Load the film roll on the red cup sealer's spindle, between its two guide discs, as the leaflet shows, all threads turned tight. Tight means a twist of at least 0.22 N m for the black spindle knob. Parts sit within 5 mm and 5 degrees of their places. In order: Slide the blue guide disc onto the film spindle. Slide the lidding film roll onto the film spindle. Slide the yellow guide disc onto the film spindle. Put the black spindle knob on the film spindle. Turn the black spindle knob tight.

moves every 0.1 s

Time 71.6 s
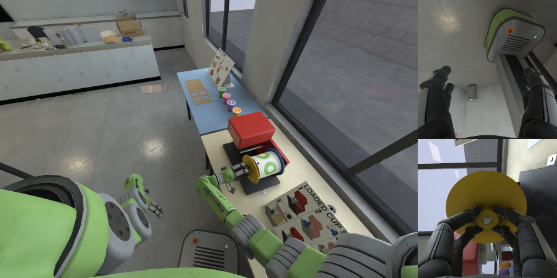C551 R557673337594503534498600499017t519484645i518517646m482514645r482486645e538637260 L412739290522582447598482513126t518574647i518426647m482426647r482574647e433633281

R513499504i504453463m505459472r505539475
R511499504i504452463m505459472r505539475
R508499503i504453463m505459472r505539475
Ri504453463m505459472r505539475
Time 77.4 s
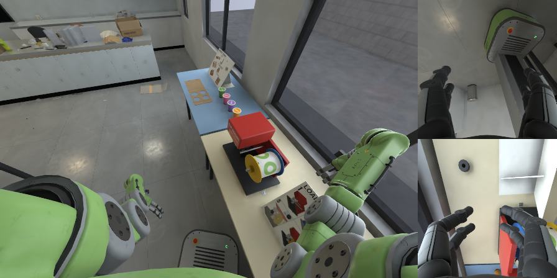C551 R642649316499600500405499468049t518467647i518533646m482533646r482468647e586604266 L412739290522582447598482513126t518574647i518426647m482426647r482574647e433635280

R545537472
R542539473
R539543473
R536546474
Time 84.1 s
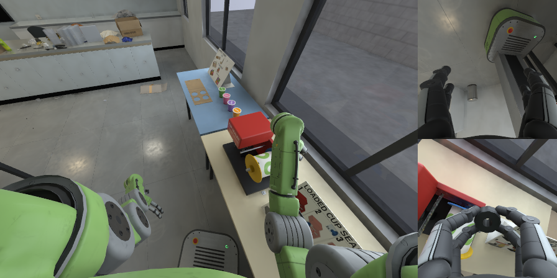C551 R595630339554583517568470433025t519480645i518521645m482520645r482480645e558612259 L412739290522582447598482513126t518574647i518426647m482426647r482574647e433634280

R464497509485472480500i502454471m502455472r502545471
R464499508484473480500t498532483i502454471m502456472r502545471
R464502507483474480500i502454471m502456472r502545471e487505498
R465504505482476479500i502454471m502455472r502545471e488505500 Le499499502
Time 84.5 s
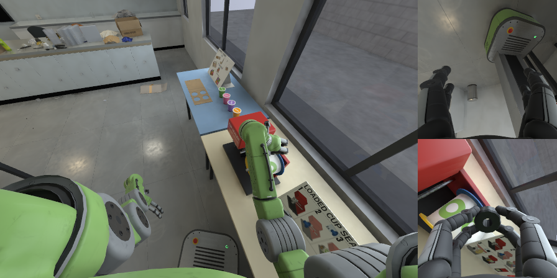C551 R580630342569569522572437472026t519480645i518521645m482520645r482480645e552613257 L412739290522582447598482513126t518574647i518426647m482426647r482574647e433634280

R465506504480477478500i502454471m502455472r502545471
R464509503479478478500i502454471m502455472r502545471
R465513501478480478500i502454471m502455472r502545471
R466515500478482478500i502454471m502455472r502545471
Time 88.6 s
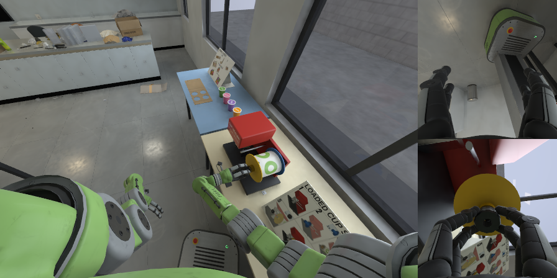C551 R554672335595500532506402481025t519480645i518521645m482520645r482480645e535632263 L412738291522582447598482513126t518574647i518426647m482426647r482574647e433633281

R503499501559500519500i503455472m503455472r503545471
R503499501559500519500i503455472m503455472r503545471
R503499501559500519500i503455472m503455472r503545471
R503499501559500520500i503455472m503455472r503545471
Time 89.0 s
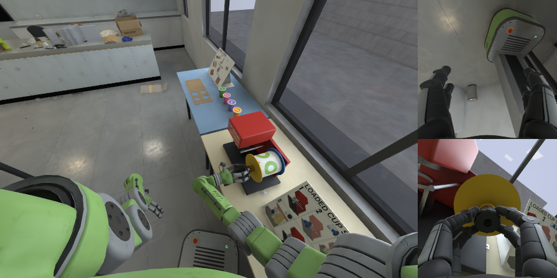C551 R554672336595500532528454416026t518480645i518521645m482521645r482480645e536635262 L412738290522582447598482513126t518574647i518426647m482426647r482574647e433633281

R504499501559500520500i503455472m503455472r503545471
R503499500559500519500i503455472m503455472r503545471
R503499500559500519500i503455472m503455472r503545471
R504499501559500520500i503455472m503455472r503545471
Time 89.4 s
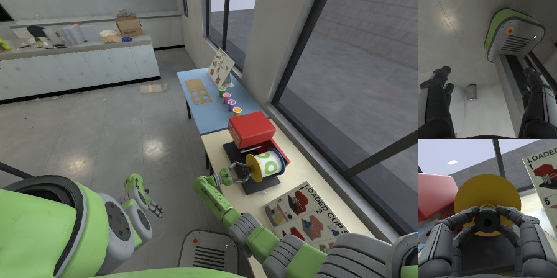C551 R554672335595500532530539413026t518480645i518521645m482520645r482480645e537637261 L412738290522582447598482513126t518574647i518426647m482426647r482574647e434633280

R503499500559500520500i503455472m503455472r503545471
R503499500559500520500i503455472m503455472r503545471
R503499501559500519500i503455472m503455472r503545471
R503499500559500519500i503455472m503455472r503545471
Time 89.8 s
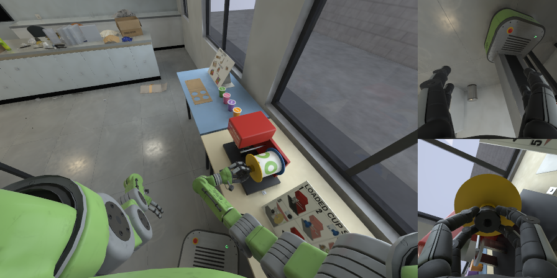C551 R554672336595499532510596474026t519480645i518521645m482520645r482480645e537638261 L412738290522582447598482513126t518574647i518426647m482426647r482574647e433633281

R503499500559500520500i503455472m503455472r503545471
R503499500559499520500i503455472m503455472r503545471
R503499500559499520500i503455472m503455472r503545471
R503499501559500519500i503455472m503455472r503545471
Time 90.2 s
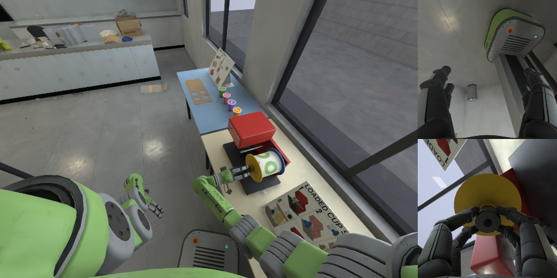C551 R554672336595500532482582554026t519480645i518521645m482520645r482480645e538639260 L412738290522582447598482513126t518574647i518426647m482426647r482574647e433633281

R503499501559500520500t499525489i503464481m503464481r503536481
R503499501559500520500t500509497i501486496m501487496r501514496
R503499501557500519500t500499500i500500501m500500501r500500501
R503499500550500516500i500501500m500501500r500499500
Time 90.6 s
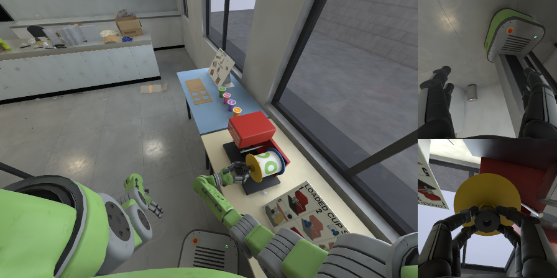C551 R554672336595500532469511594030t519477646i518523646m482521646r482477646e538639260 L412738291522582447598482513126t518574647i518426647m482426647r482574647e434633281

R504499500540500513500t499499500i500501500m500502500
R504499500524500508500t499499500i500502500m500502500r500500499
Rt499495500i500506500m500506500r500494500
Rt500494500i500507500m500508500r500493500
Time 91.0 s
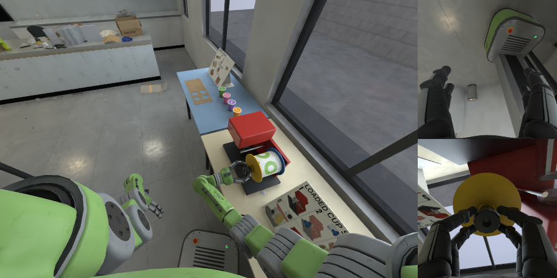C551 R554672336595500532469481593035t518474646i518525646m482524646r482475646e538640260 L412738290522582447598482513126t518574647i518426647m482426647r482574647e433633280

Rt500493501i500507501m500506501r500492501
Rt500497501i500503501r500496501
Rr500499501
R498500498493499498500t500501500r500501500
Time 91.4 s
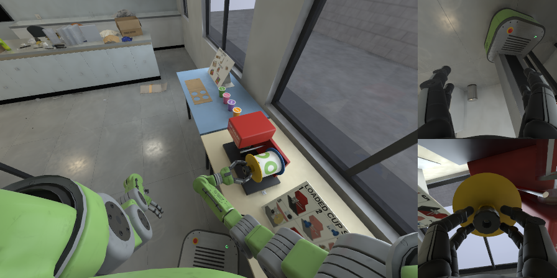C551 R554672336595500532469482593046t518469647i518531647m482530647r482469647e538640260 L412738290522582447598482513126t518574647i518426647m482426647r482574647e433633280

R495500497479500493500
R495500497464500488500
R498499498452500484500
R501500498446500482500
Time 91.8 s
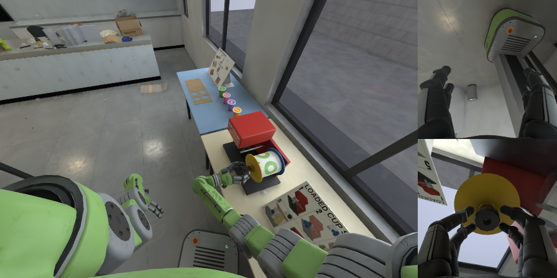C551 R553672335595500532471540587046t518469646i518531647m482530647r482469647e537639260 L412738290522582447598482513126t518574647i518426647m482426647r482574647e433633280

R501499499444500481500
R501499499443500481500
R501500499443500481500
R501500499444500481500
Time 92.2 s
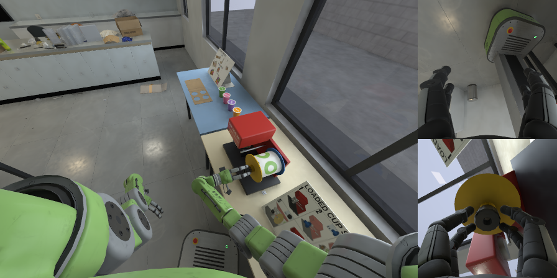C551 R553672335595500532491596528046t518469646i518531647m482530647r482469647e537639260 L412738290522582447598482513126t518574647i518426647m482426647r482574647e433633280

R500499499443500481500
R501499499443501481500
R501499499443501481500
R501500499443500481500
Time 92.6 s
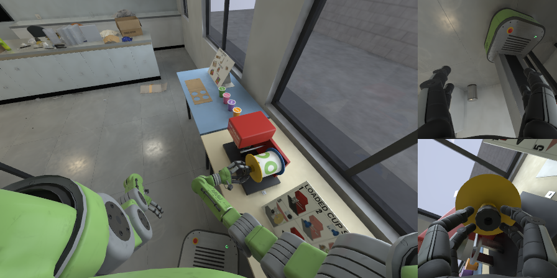C551 R553672335595500532514590458046t518469646i518531647m482530647r482469647e536638261 L412738290522582447598482513126t518574647i518426647m482426647r482574647e433633280

R501500499443500481500
R501499499444500481500
R501499498444500481500
R501500498443500482500
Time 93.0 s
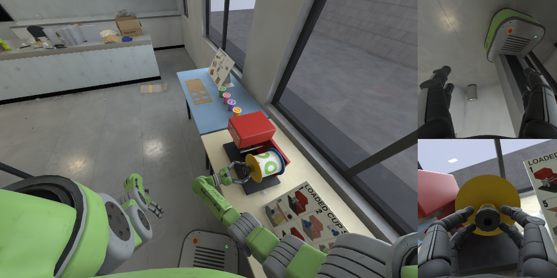C551 R553672335595500532532514406046t518469646i518531647m482530647r482469647e536636261 L412738290522582447598482513126t518574647i518426647m482426647r482574647e433633280

R500499499443500482500
R501499499443500481500
R501500499443500481500
R501500499444500481500
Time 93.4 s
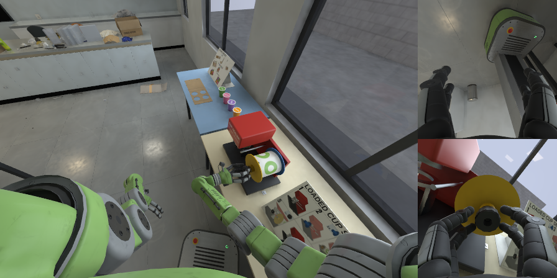C551 R553672335595500532524433429046t518469646i518531647m482530647r482469647e535634262 L412738290522582447598482513126t518574647i518426647m482426647r482574647e433633280

R501499499444500481500
R501499498443500482500
R500500499443500482500
R500500499443500481500t500505500i500495500m500495500r500505500
